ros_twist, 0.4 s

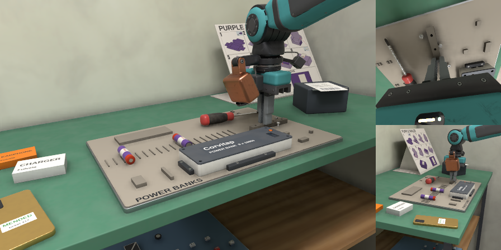R 521 -78 884, 1 0 -100, -100 4 -1, 7. Camera 25 431 1106, 82 -47 -32, -51 -86 -5

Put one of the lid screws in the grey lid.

twist: {linear: {x: -0.001, y: 0.003, z: 0.064}, angular: {x: 0.00, y: 0.00, z: 0.02}}
gripper: {position: 0.000}
